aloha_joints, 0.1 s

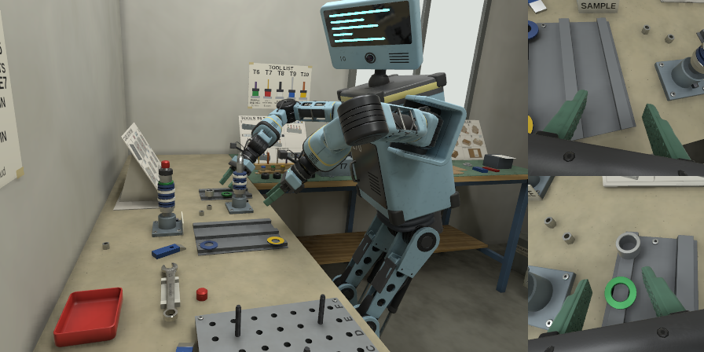R joints 107 43 -115 103 40 -33 -118, 590 -156 62, 62 35 -70, 49 -87 -1, 61. L joints 120 41 -126 134 26 -65 -77, 459 144 103, 69 -17 -71, -23 -97 0, 67. Torso joints 472. Base. Camera 619 1209 463, -13 -96 -26, -99 12 4
[2.090, 0.719, -2.192, 2.345, 0.461, -1.135, -1.352, 0.61, 1.873, 0.750, -2.002, 1.791, 0.704, -0.569, -2.054, 0.55, 0.472, 0.000, 0.000, 0.000]

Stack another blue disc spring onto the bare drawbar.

[2.033, 0.914, -2.191, 2.366, 0.388, -1.064, -1.481, 0.61, 1.877, 0.752, -2.001, 1.795, 0.705, -0.573, -2.054, 0.55, 0.471, 0.000, 0.000, 0.000]
